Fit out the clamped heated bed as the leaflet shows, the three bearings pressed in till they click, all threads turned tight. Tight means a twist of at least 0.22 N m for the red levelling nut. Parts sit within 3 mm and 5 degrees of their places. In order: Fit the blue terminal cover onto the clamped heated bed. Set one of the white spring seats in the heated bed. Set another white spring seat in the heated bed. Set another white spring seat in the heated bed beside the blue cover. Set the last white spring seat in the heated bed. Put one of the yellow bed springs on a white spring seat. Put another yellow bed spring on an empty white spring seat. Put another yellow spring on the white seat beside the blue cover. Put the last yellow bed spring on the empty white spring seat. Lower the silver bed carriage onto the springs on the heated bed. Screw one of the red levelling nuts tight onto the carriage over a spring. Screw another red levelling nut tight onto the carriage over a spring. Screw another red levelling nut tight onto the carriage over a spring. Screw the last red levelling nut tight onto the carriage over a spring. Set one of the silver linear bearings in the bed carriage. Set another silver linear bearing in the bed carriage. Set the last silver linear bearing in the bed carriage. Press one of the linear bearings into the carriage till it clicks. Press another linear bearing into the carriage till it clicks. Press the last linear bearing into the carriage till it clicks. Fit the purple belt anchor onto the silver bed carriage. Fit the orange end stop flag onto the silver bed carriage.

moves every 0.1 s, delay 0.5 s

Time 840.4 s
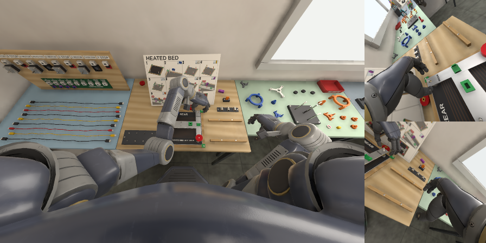C563 R587633306500600500501500600067t515505624i524587625m506588625r490540566l479540559e547629239 L528655349500600500400500496043t515482624i524424625m506424625r490460566l479461560e479615280 E500563

L491499479
L483499486
L479500496
L480500507
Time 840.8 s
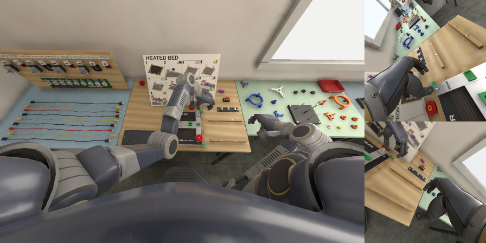C563 R586632306500600500501500600067t515505624i524587625m506588625r490540566l479540559e547629239 L535654352500600500400500496043t515482624i524424625m506424625r490460566l479461560e483611282 E500563

L485500515
L496499519
L507499519
L516499512
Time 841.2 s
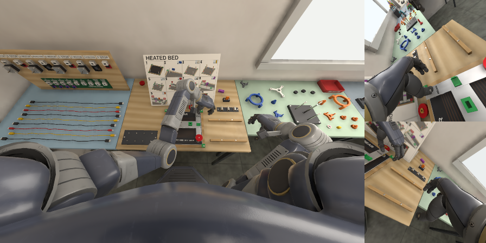C563 R586632306500600500501500600067t515505624i524587625m506588625r490540566l479540559e547629239 L533654343500600500400500496043t515482624i524424625m506424625r490460566l479461560e481616275 E500563

L520499502
L518499491
L512499483
L502500478
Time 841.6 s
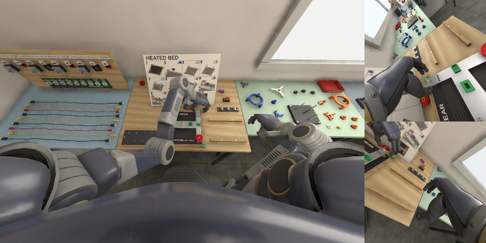C563 R587632306500600500501500600067t515505624i524587625m506588625r490540566l479540559e547629239 L528654349500600500400500496043t515482624i524424625m506424625r490460566l479461560e480615280 E500563

L492500479
L483500487e494509486
L478500496
L480499507
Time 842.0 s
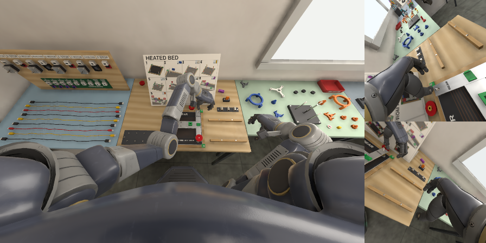C563 R586632306500600500501500600067t515505624i524587625m506588625r490540566l479540559e547629239 L536654351500600500400500496043t515482624i524424625m506424625r490460566l479461560e483611282 E500563

L485500514
L492499510
hold
hold
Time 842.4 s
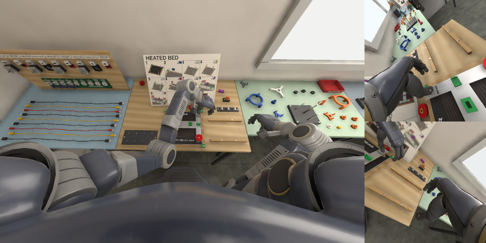C563 R586632306500600500501500600067t515505624i524587625m506588625r490540566l479540559e547629239 L533655343500600500400500496043t515482624i524424625m506424625r490460566l479461560e481616275 E500563

L499499499
L500500501
L504500509
L509499515
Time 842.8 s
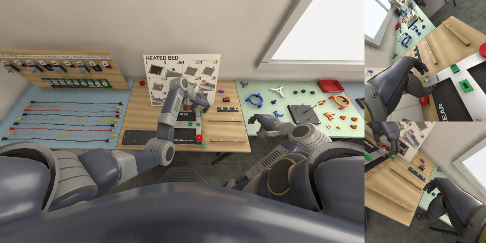C563 R587633306500600500501500600067t515505624i524587625m506588625r490540566l479540559e547629239 L527655347500600500400500496043t515482624i524424625m506424625r490460566l479461560e480616278 E500563

L515499511
L519499503
L518499491
L513499482
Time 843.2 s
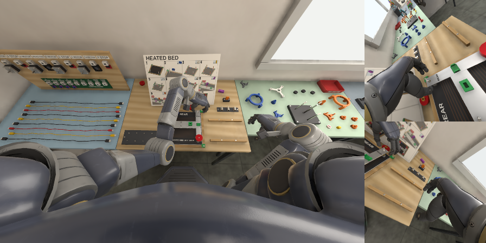C563 R587633306500600500501500600067t515505624i524587625m506588625r490540566l479540559e547629239 L527655348500600500400500496043t515482624i524424625m506424625r490460566l479461560e480615278 E500563

L502500478
L492499479
L483500487
L478500496
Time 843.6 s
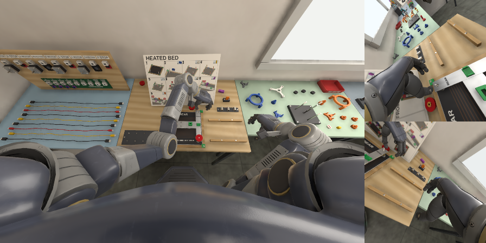C563 R586633306500600500501500600067t515505624i524587625m506588625r490540566l479540559e547629238 L534655352500600500400500496043t515482624i524424625m506424625r490460566l479461560e483611283 E500563

L480500507
L486500515
L496499520
L506499519
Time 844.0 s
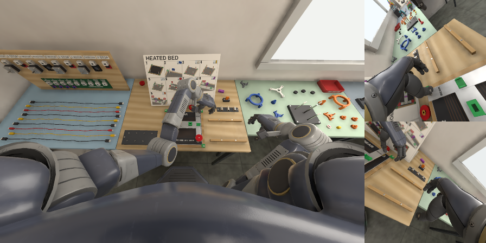C563 R586633306500600500501500600067t515505624i524587625m506588625r490540566l479540559e547629239 L535655344500600500400500496043t515482624i524424625m506424625r490460566l479461560e481615277 E500563

L516499512
L520499502e511491505
L518499491
L513499482
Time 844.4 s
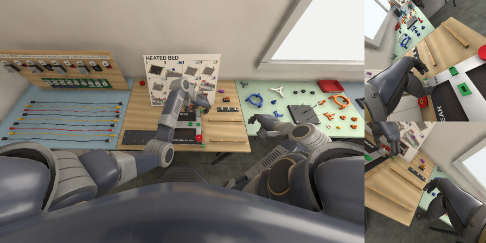C563 R587633306500600500501500600067t515505624i524587625m506588625r490540566l479540559e547629239 L528655347500600500400500496043t515482624i524424625m506424625r490460566l479461560e479616278 E500563

L502500478
L492499479
L483500487
L478500496
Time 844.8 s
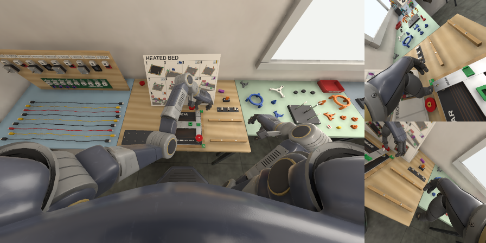C563 R586633306500600500501500600067t515505624i524587625m506588625r490540566l479540559e547629238 L534655352500600500400500496043t515482624i524424625m506424625r490460566l479461560e483611283 E500563

L480500507
L485500514
L492499510
L497499503
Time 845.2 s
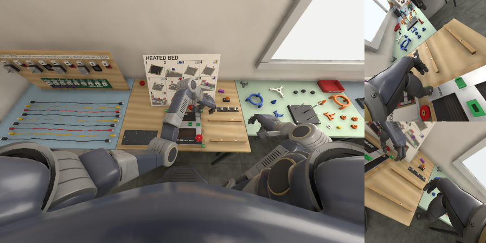C563 R586632306500600500501500600067t515505624i524587625m506588625r490540566l479540559e547629239 L535655344500600500400500496043t515482624i524424625m506424625r490460566l479461560e482615276 E500563

hold
hold
L504499508
L509499516
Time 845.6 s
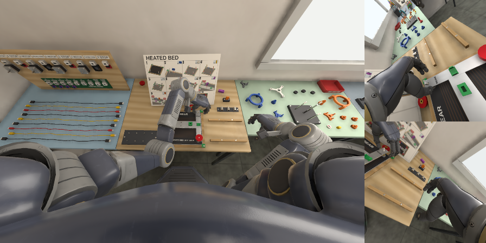C563 R587632306500600500501500600067t515505624i524587625m506588625r490540566l479540559e547629239 L528655347500600500400500496043t515482624i524424625m506424625r490460566l479461560e480616277 E500563

L516500512
L521500502
L519499490
L512498481
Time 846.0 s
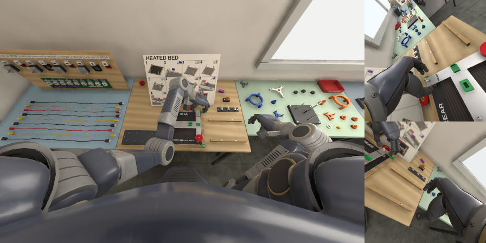C563 R586632306500600500501500600067t515505624i524587625m506588625r490540566l479540559e547629239 L527655348500600500400500496043t515482624i524424625m506424625r490460566l479461560e479616278 E500563

L500499477
L489500479e495512481
L480501488e494509487
L477500499
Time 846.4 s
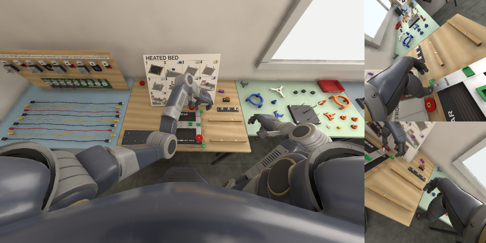C563 R586633306500600500501500600067t515505624i524587625m506588625r490540566l479540559e547629238 L534655352500600499400500496043t515482624i524424625m506424625r490460566l479461560e483611283 E500563

L481500510
L486499517
L489498512
L490498503
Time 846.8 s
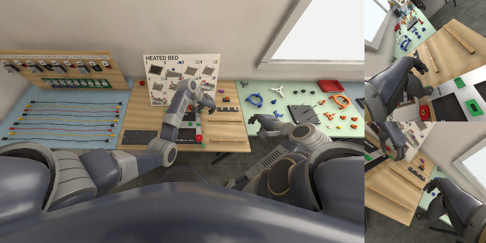C563 R586633306500600500501500600067t515505624i524587625m506588625r490540566l479540559e547629239 L535655344500600500400500496043t515482624i524424625m506424625r490460566l479461560e482616276 E500563

L494499497
L498499495500497500500
L500499496500481500500
L500500498500464500500
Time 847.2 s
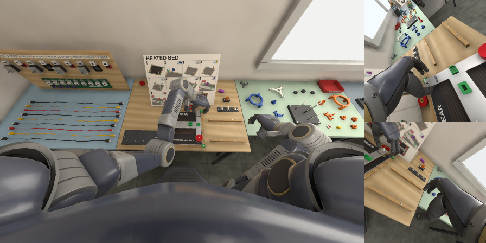C563 R587633306500600500501500600067t515505624i524587625m506588625r490540566l479540559e547629239 L527655347500600500400500496043t515482624i524424625m506424625r490460566l479461560e480616278 E500563

L500499498500457500500
L499498499501456500500e498511469
L499499499501455500500
L500500499500455500500
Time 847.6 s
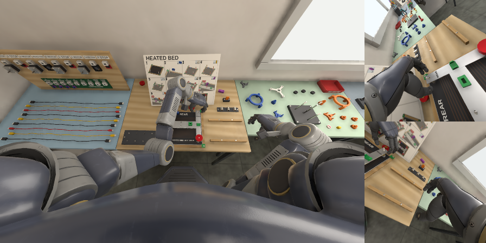C563 R587633306500600500501500600067t515505624i524587625m506588625r490540566l479540559e547629239 L525655348500600500400500494043t515482624i524424625m506424625r490460566l479461560e479616277 E500563

L500500500500456499500
L500499500500459499500t500496500i500504500m500503500
L500499500500475500500t500488500i500512500m500511500
L500499501t500488500m500511500
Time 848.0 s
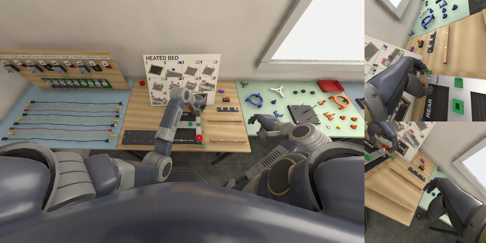C563 R587633306500600500501500600067t515505624i524587625m506588625r490540566l479540559e547629239 L525655348500600500421500439043t515482624i524424625m506424625r490460566l479461560e477622264 E500563

Lt500499500i500501500m500501500
L499499500500501500500t501488497i499505499m500505499r500499498l500499499
Lt500498500i500503500m500503500r500499500l500499500
L499499499500502500500t501490498i499506499m500505499r500500499l500500499
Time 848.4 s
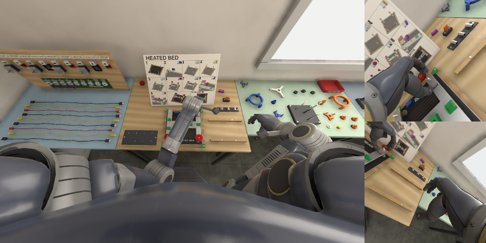C563 R586632306500600500501500600067t515505624i524587625m506588625r490540566l479540559e547629239 L525655348500600500475500403042t515482624i524425625m506424625r490460566l479461560e479622257 E500563

Lt502477491i499512496m499511495r500500497l500500498
L499500499500504500500t500498500i500501500m500501500r500501500l500500501
L500500499500520500500t501491497i500504499m500504499r500500499l500500499
L500499500500537500500t499511503i501493502m501495503r500500502l500500502
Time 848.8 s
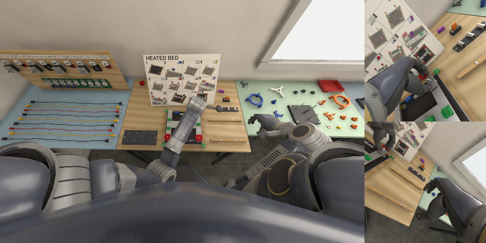C563 R586632306500600500501500600067t515505624i524587625m506588625r490540566l479540559e547629239 L525655348500600500482500402024t515472624i524433625m506432625r490460566l479461559e481622257 E500563

L500500500500545500500t500511503i501495502e494500514
L500499500500546499500t499513503
L500499498500546499500t500503501
L499499498500546500500t500498500
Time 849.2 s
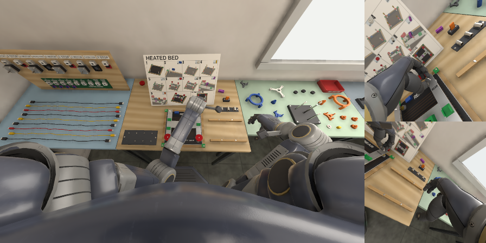C563 R586632306500600500501500600067t515505624i524587625m506588625r490540566l479540559e547629239 L525655348500600500478500402003t515461622i523444623m506442622r490460564l478461558e480622257 E500563

L499499498500546500500t500497499
L499499499500543499500e506481535
L499499499500526499500
L499499499500509499500
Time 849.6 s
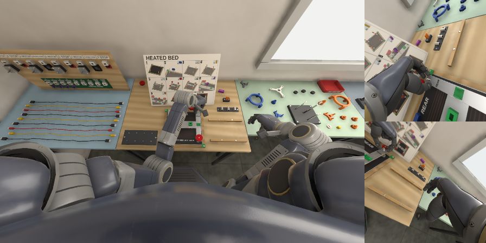C563 R587632306500600500501500600067t515505624i524587625m506588625r490540566l479540559e547629239 L526655348499600499425499434019t515471625i524437626m507437625r490460566l478461560e478622263 E500563

hold
hold
L499499499501513501500
L499500499501524501500
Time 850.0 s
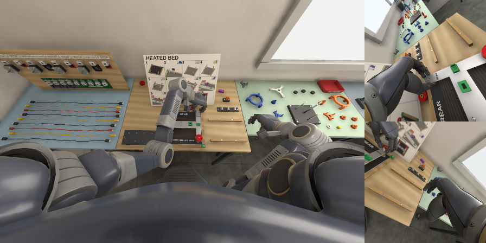C563 R587632306500600500501500600067t515505624i524587625m506588625r490540566l479540559e547629239 L526655348500600500400500496018t515470624i524437626m507437625r490460566l478461560e479616278 E500563

L499500500500517500500
L499500499499506500500
hold
hold
